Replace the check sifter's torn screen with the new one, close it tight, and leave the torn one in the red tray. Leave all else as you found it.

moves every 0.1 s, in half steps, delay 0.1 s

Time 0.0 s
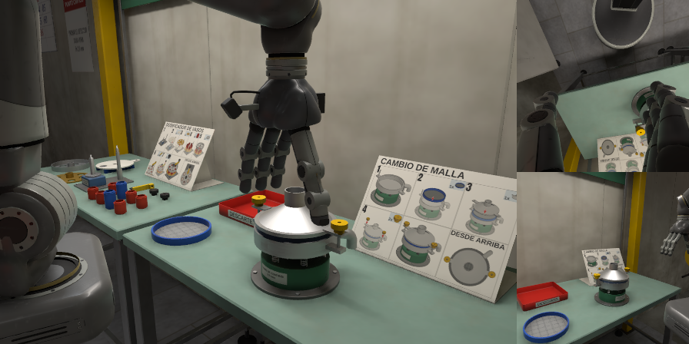C515 R511550397500600500457500590152t500408676i530590678m500590678r470590678e414460396

hold
R500496500
R500486500e500486500
R500472500e500470500
R500460500e500460500
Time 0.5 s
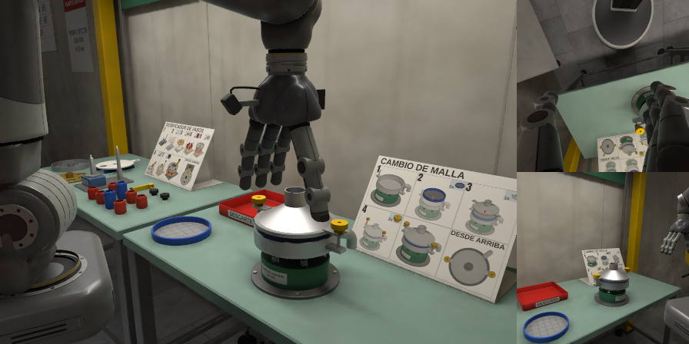C515 R511546398500600500457500590152t500408676i530590678m500590678r470590678e414457396

R500450500e498458499
R500450500e498458499
R500454500e500460500
R500462500e500460500
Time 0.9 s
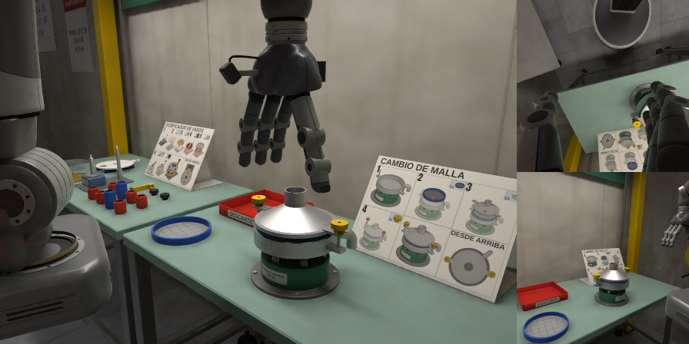C515 R511536398500600500457500590152t500408676i530590678m500590678r470590678e414447396

R500460500e500460500
R500460500e500460500
R500462500e500460500
R500462500e502460501
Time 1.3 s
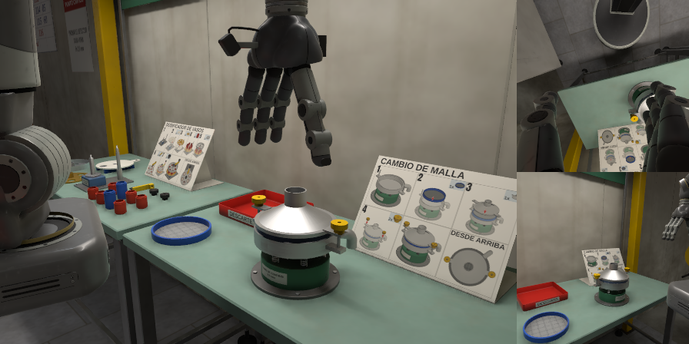C515 R511527398500600500457500590152t500408676i530590678m500590678r470590678e414439396

R500462500e500460500
R500460500e500460500
R500464500e500460500
R500476500e502462501
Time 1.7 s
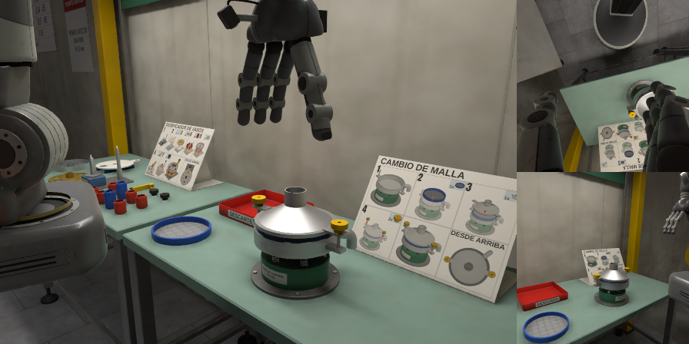C515 R511518397500600500457500590152t500408676i530590678m500590678r470590678e414430396

R500492500
R500498500
hold
hold
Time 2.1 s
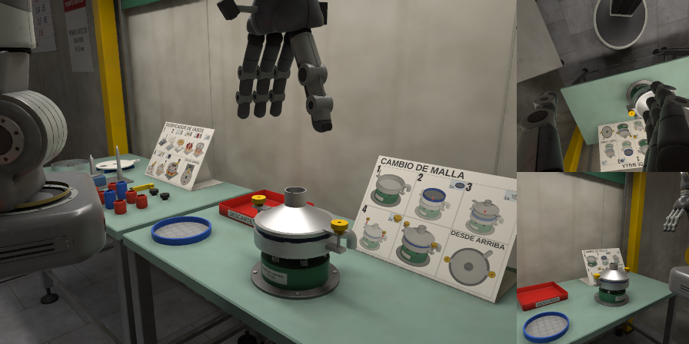C515 R511517398500600500457500590152t500408676i530590678m500590678r470590678e414427396

hold
hold
B500500504
B500500512
B500500521
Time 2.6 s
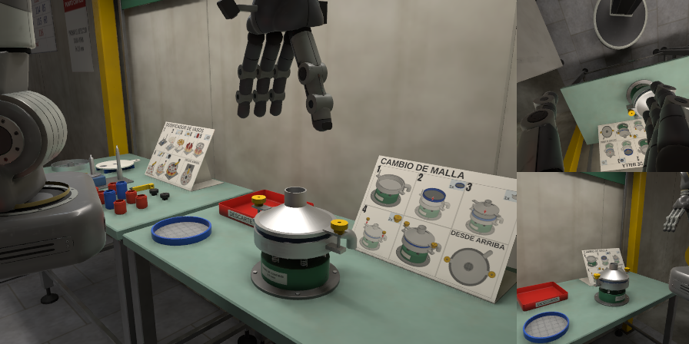C515 R511517398500600500456500590152t500408676i530590678m500590678r470590678e414427396

B500500529
B500500537
R499500502 B500500544
B500500551
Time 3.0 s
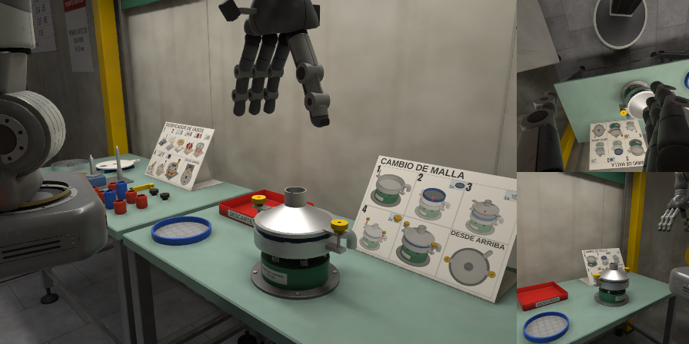C515 R509517410500600500448500585152t500408676i530590678m500590678r470590678e413427398

B500500558
B500500564
B500500568
B500500572
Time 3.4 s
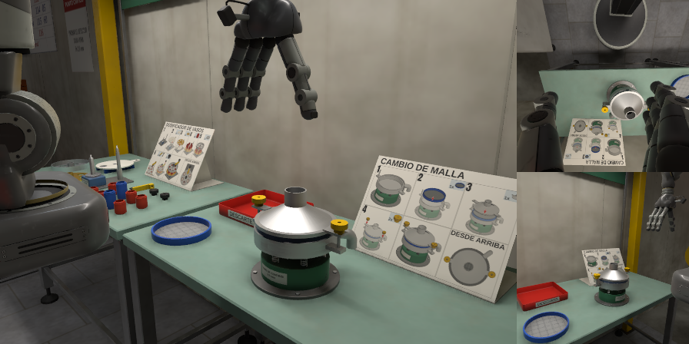C515 R504517430500600500433500574152t500408676i530590678m500590678r470590678e411427401

B500500576
B500500579
R498500501 B500500579
B500500581
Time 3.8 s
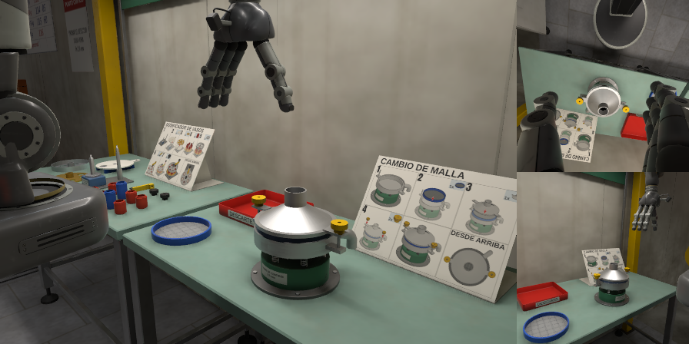C515 R491517454500600500417500556152t500408676i530590678m500590678r470590678e408427405

B500500581
R500498500 B500500580
B500500578
B500500575
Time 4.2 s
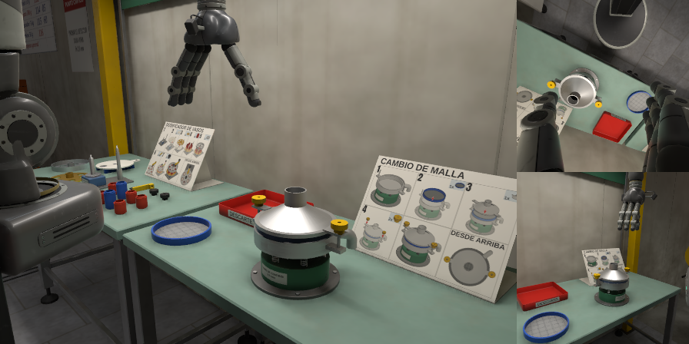C515 R472517476500600500406500534152t500408676i530590678m500590678r470590678e404427407

B500500572
B500500567
B500500562
B500500556
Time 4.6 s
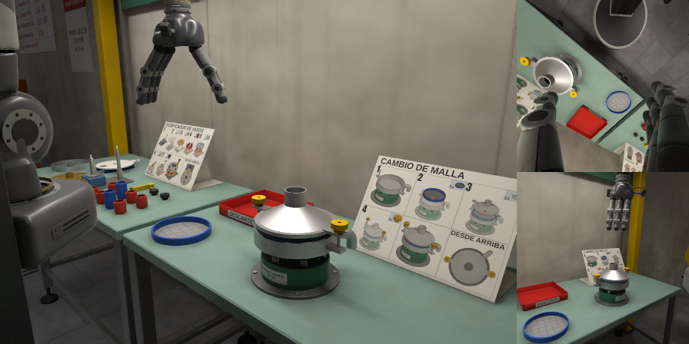C515 R452517490500600500401500513152t500408676i530590678m500590678r470590678e400427409

R502500500 B500500551
B500500543
B500500535
B500500528
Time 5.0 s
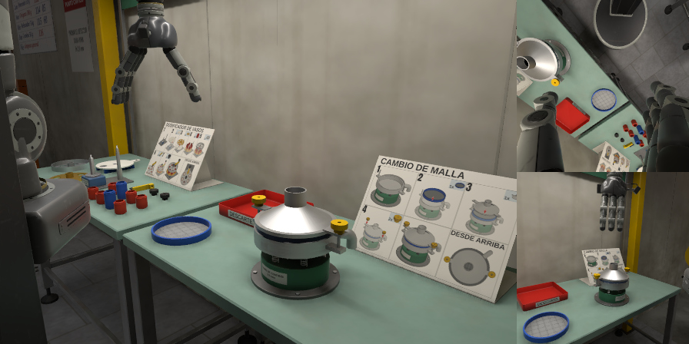C515 R437517498500600500400500498152t500408676i530590678m500590678r470590678e398427409

R502500498 B500500520
B500500511
hold
R502500500
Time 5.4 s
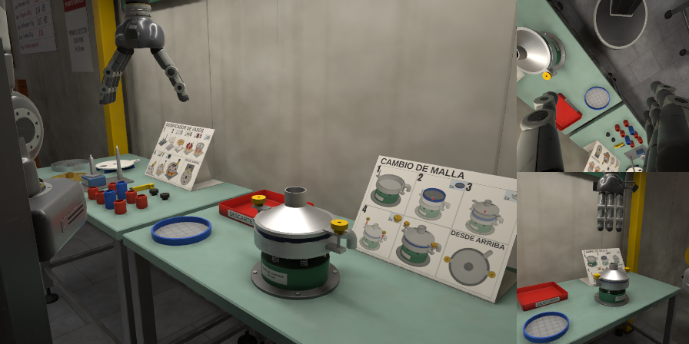C515 R431517499500600500400500493152t500408676i530590678m500590678r470590678e397427409

hold
hold
hold
B504500494
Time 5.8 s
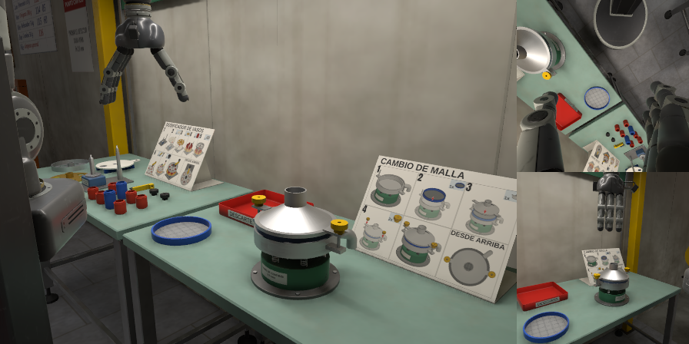C515 R431517499500600500400500493152t500408676i530590678m500590678r470590678e397427409

B512500482
B522499466
R502502504 B531499452
B538498443
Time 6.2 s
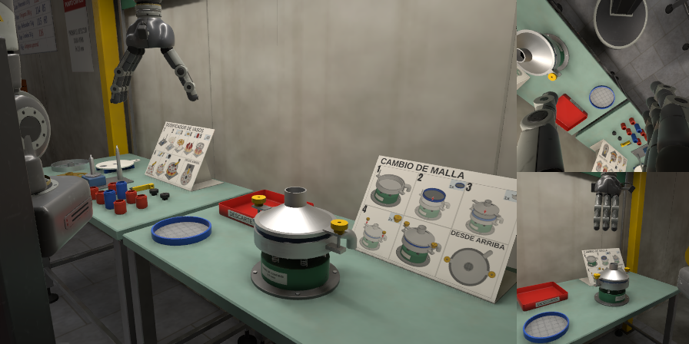C515 R441517504500600500400500503152t500408676i530590678m500590678r470590678e399427418

R502500500 B542498435
B545497431
B546497430
B544497434
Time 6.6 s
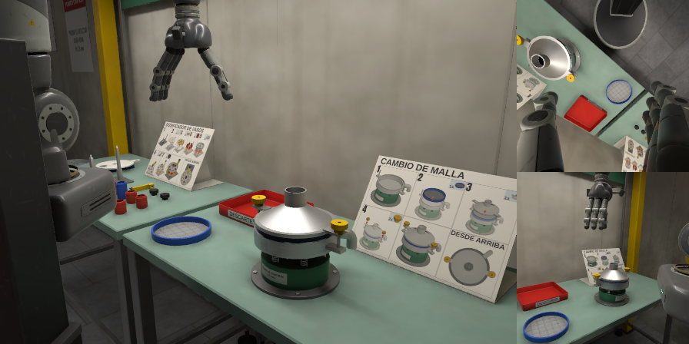C515 R465517512500600500403500524152t500408676i530590678m500590678r470590678e405427436

R502500500 B539498441
B533498450
B525499462
R497500499 B515499477
